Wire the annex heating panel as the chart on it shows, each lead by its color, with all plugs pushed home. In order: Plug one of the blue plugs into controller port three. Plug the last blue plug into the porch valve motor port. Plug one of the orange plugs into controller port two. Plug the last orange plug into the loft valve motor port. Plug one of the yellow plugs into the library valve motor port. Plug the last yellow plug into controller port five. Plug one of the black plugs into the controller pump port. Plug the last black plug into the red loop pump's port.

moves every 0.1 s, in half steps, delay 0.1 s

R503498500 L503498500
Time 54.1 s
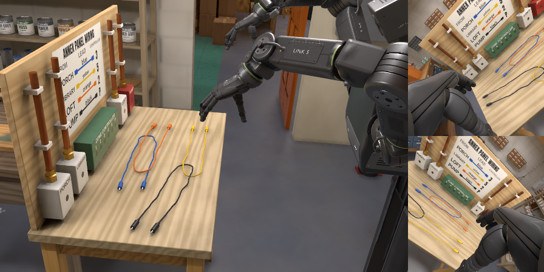C528 R537590574500600500401500515081t513490603i518589604m503589605r489590602l476588586e627554607 L518605471500600500599500485081t513510603i518411604m503410605r489410602l476412586e587554407

R503494500 L503494500
R503482500e498482499 L503482500e499484502
R503464500e498466499 L503464500e499466502
R503446500e498450499 L503446500e499452502
R503434500e497444497 L503434500e500444503
R503436500e497442497 L501436498e499444502
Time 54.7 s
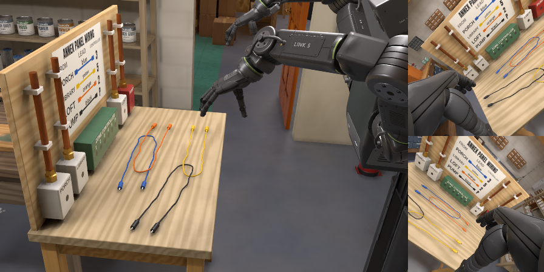C528 R537584574500600500401500515081t513490603i518589604m503589605r489590602l476588586e627547606 L518599471500600500599500485081t513510603i518411604m503410605r489410602l476412586e588547407

R501440498e497442497 L501438498e499444502
R501444498e497444500 L501444498e499444502
R501444498e497444500 L503444500e499444502
R503444500e497444500 L503446500e497444500
R503452500e497446503 L503452500e496446499
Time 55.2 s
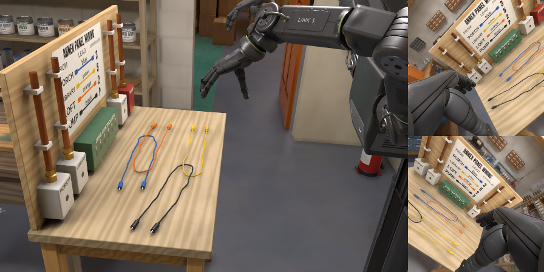C528 R537572574500600500401500515081t513490603i518589604m503589605r489590602l476588586e627536606 L518587471500600500599500485081t513510603i518411604m503410605r489410602l476412586e588536407

R504468498e497460503 L503468500e496458499
hold
hold
L501496498
hold
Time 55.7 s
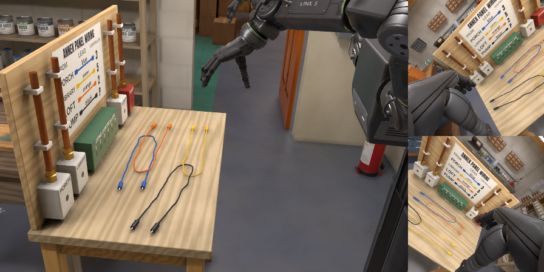C528 R537567574500600500401500515081t513490603i518589604m503589605r489590602l476588586e627531607 L518583471500600500599500485081t513510603i518411604m503410605r489410602l476412586e587531407

R503496500
hold
hold
Rm500498500
Ri498500500m500483498r500489501l500497502
Ri496500500m500460486r500467495l501480506
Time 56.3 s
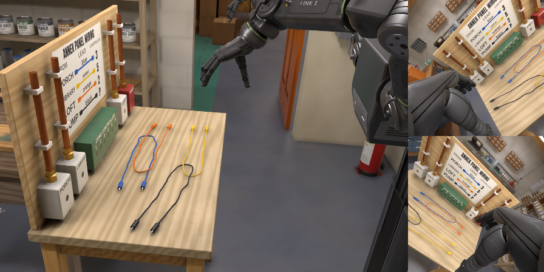C528 R537567574500600500401500515081t513490603i518589604m503588605r489589602l476588586e627531607 L518582471500600500599500485081t513510603i518411604m503410605r489410602l476412586e587531407

Ri496500500m501454466r501449473l505453495
Rm502468462r502458459l506450470
Rm501488473r502481461l504470461
Rr501496482l501493473
Rl500501489
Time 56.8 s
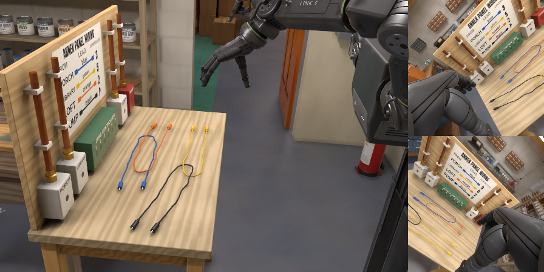C528 R537567574500600500401500515061t513489603i513588604m505537564r492534560l482532557e627531607 L518582471500600500599500485081t513510603i518411604m503410605r489410602l476412586e587531407

Rr500500498
R502498501502500501500r500500497l500500498
R497496510503498505500
R491492523507494514500e510506506
R482488543512490523500e520510514
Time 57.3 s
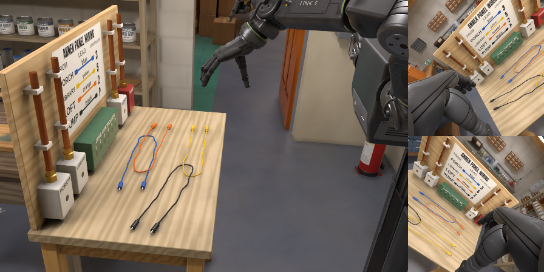C528 R537567575499600501401499514061t513489603i513588604m505537562r492533556l482533551e627531607 L518582471500600500599500485081t513510603i518411604m503410605r489410602l476412586e587531407

R475482563520484532500e528516519
R470478582527478542500e536522525
R468472596538472548500e542530531
R469470605547466556500e548540536
R473468609560460562500e553550540
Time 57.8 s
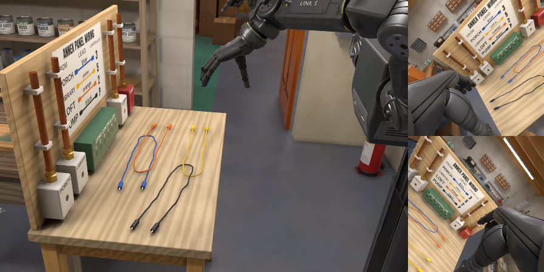C528 R530563589473595515404473498060t513489603i513588604m505537562r492533556l482532551e635536613 L518582471500600500599500485081t513510603i518411604m503410605r489410602l476412586e587531407

R482472605573454565500e556562545
R491478594588448567500e555574547
R501490577599444566500e552586547
R510506553609442564500e546596545
R517524530617444560500
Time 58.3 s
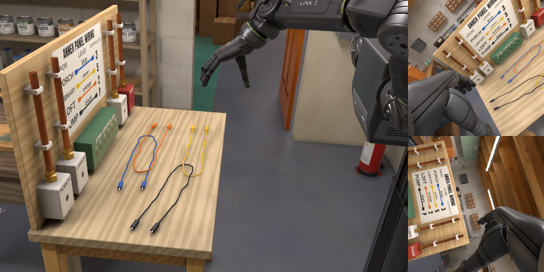C528 R525557610428556540432451446060t513489603i513588604m505537562r492533556l482532551e646551621 L518582471500600500599500485081t513510603i518411604m503410605r489410602l476412586e587531407

R519542508622448557500
R516560487625452554500
R509576465628454551500e495614530
R501590440632454549500e476608525
R494604414636450547500e459600520 L503500497
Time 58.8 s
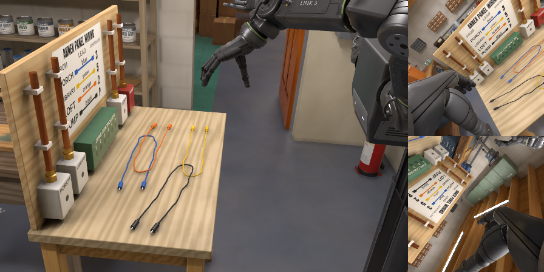C528 R527565610405490529471500404060t513489603i513588604m505537562r492533556l482532551e649573628 L518582471500600500599500485081t513510603i518411604m503410605r489410602l476412586e587531407

R489618386640444548500e444594513
R489630365642438550500e430584509 Le499498502
R494642350643430551500e418570504
R497646343646424551500e403554496
R502652349648418552500e397536491
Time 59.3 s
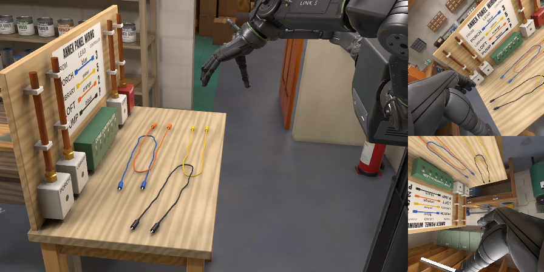C528 R525588585417459461491577437060t513489603i513588604m505537562r492533556l482532551e635589630 L518582471500600500599500485081t513510603i518411604m503410605r489410602l476412586e587531407

R505652368648414552500e395520487
R506650395647412549500e396506483
R504642424646414548500e398490478
R498628459643416545500e403476475
R491608489638420541500e410464473
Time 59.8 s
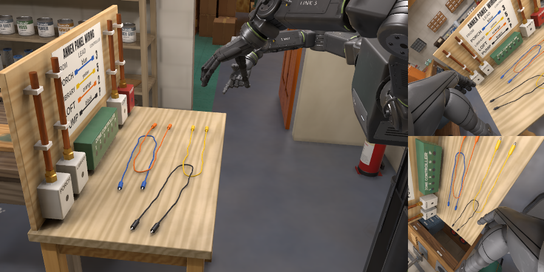C528 R527620559468511406469593521060t513489603i513588604m505537562r492533556l482532551e616591627 L518582471500600500599500485081t513510603i518411604m503410605r489410602l476412586e588531407

R483584517632426539500e417458471
R476560535625434535500e427456469
R470538548616442530500e437454470
R467518554606452527500e448452472
R466502555593460524500e458452475
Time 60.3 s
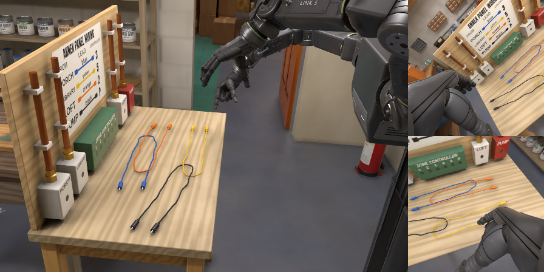C528 R524637565498580440429541558060t513489603i513588604m505537562r492533556l482532551e602582622 L518582471500600500599500485081t513510603i518411604m503410605r489410602l476412586e588531407

R467490551578468519500e463462476
R474484543564474515500e473464479
R480484533549482510500
R488488521533488507500
R492490512519494506500
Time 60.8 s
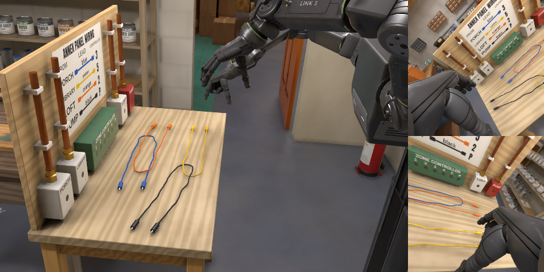C528 R518637576495599484415504553060t513489603i513588604m505537562r492533556l482532551e597575618 L518582471500600500599500485081t513510603i518411604m503410605r489410602l476412586e588531407

hold
hold
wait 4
R504498498
hold
R504498498
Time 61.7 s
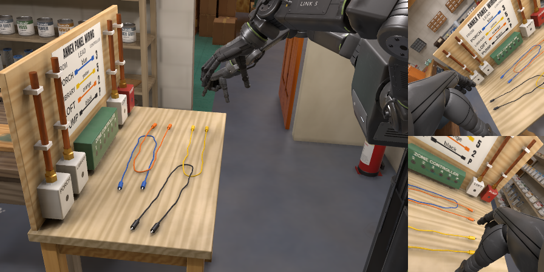C528 R517636577494599490414500551060t513489603i513588604m505537562r492533556l482532551e597575618 L518582471500600500599500485081t513510603i518411604m503410605r489410602l476412586e588532407

R504498498
hold
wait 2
B503499505
B510497517
B519494531
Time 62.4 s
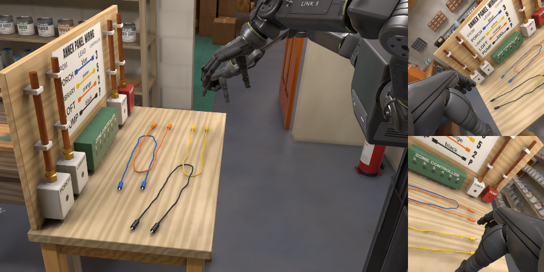C528 R515635575494599489413500549060t513489603i513588604m505537562r492533556l482532551e593575618 L518582468500600500599500488081t513510603i518411604m503410605r489410602l476412586e588532407

B528491543
B535489553
B540488562
B543488569
B546487573
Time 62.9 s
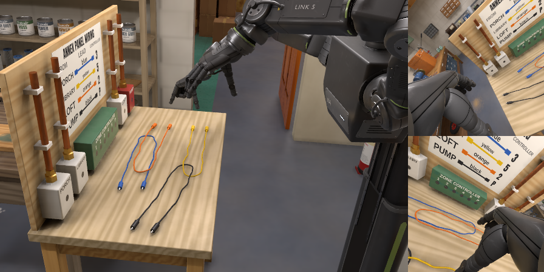C528 R482636553497599488405500530060t513489603i513588604m505537562r492533556l482532551e550575611 L507582450500600500600500509081t513510603i518411604m503410605r489410602l476412586e590532404

B547487574
B545488571
B542488566
B538489559
B532491550
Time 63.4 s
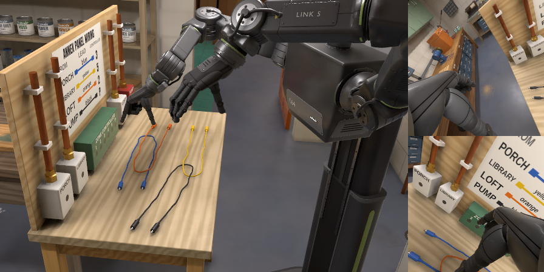C528 R450636517500599488400500504060t513489603i513588604m505537562r492533556l482532551e502575591 L501583424500600500594500534081t513510603i518411604m503410605r489410602l476412586e593532401

B524493539
B515495526
B507497512
hold
hold
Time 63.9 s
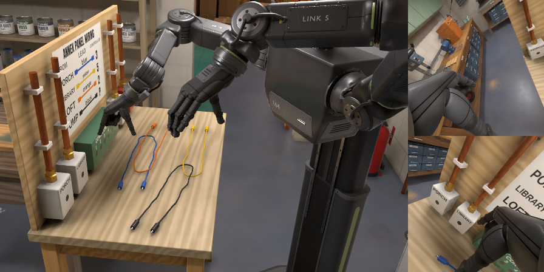C528 R443636503500599488400500496060t513489603i513588604m505537562r492533556l482532551e487575582 L502582415500600500591500542081t513510603i518411604m503410605r489410602l476412586e595531400

hold
hold
hold
hold
hold
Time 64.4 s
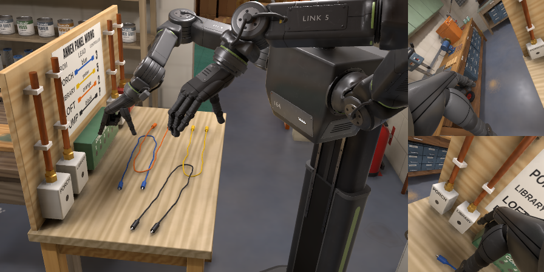C528 R443636504501599488400500496060t513489603i513588604m505537562r492533556l482532551e487575582 L501583415500600500591500542081t513510603i518411604m503410605r489410602l476412586e595532400

hold
R503510503t500504501i499495501
R502526501t500508501i499490497
R502554501t500511496i500488491
R503578503t500512490i500491488
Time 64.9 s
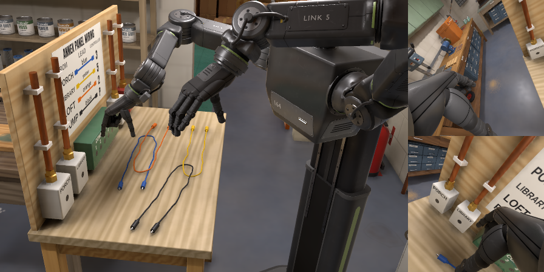C528 R443640504500599488400500496046t513498604i513575602m505537562r492533556l482532551e487577581 L501582415500600500591500542081t513510603i518411604m503410605r489410602l476412586e595532400

R503598505t500512487i501491489
R505610507t500510490i501490494
R505616507t501511495i501490498
R503616505t501510498i500495499
R503606505t500505500i500495500e491548474
